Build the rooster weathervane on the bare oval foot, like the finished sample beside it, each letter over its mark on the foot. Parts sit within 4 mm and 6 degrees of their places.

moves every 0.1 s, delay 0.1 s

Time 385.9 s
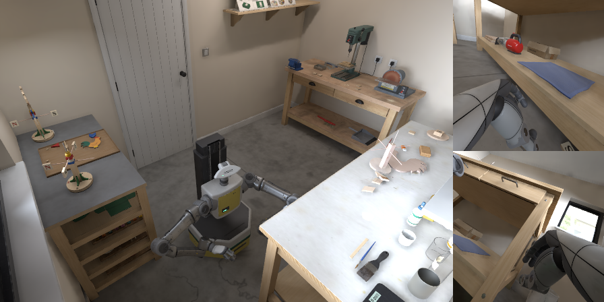C536 R511927516570559460549419467023t515531634i525570635m507571635r489543571e393883510 L609973552522567429404500471031t514482623i516416625m507453580r489457571e628882604

L497554474498499500500
L498552473e481551497
L499552471499499500500e479552500
L501551471499500500500
L503543468498500500500
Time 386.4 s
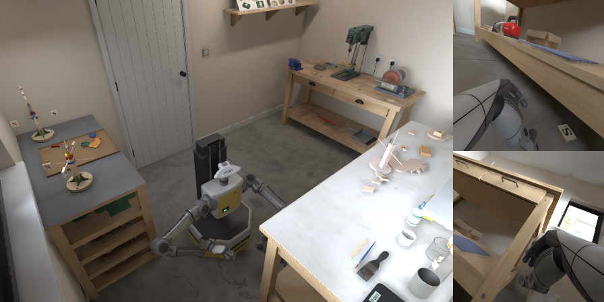C536 R511927516570559460549419467023t515531634i525570635m507571635r489543571e393882510 L608999535523565428405500469031t514482623i516416625m507453580r489457571e616907600

L505534466
L507522467
L509513470
L510507474
L508505478
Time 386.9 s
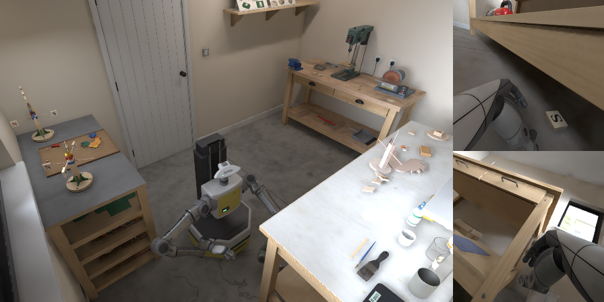C536 R511927516570559460549419467023t515531634i525570635m507571635r489543571e393883510 L612999519524564427405500469031t514482623i516416625m507453580r489457571e605916595

L504502487
L502500496
hold
L500499500
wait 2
L500499499
hold
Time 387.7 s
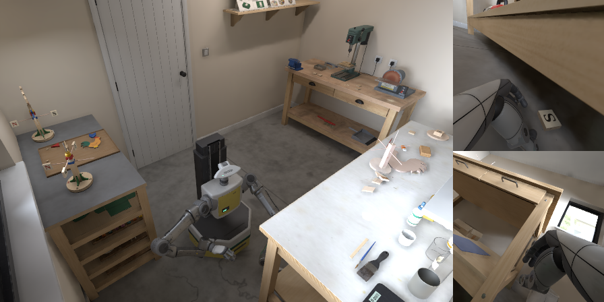C536 R511927516570559460549419467023t515531634i525570635m507571635r489543571e393883510 L613999517523564427405500469031t514482623i516416625m507453580r489457571e603917593

L500499499
hold
hold
L504502489500500499500
L508504478e485514497
L508504476e484518500
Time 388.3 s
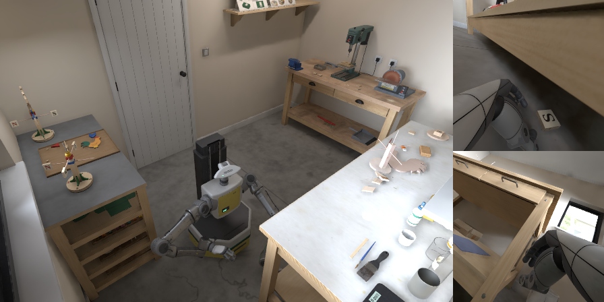C536 R511927516570559460549419467023t515531634i525570635m507571635r489543571e393883510 L614999512524564427405500469031t514482623i516416625m507453580r489457571e600920592

L507503480
L506502486
L504502490t500499499i500502499
L502502495t500499501i500502500
L500503498t500496500i500505499m500500499r500500499
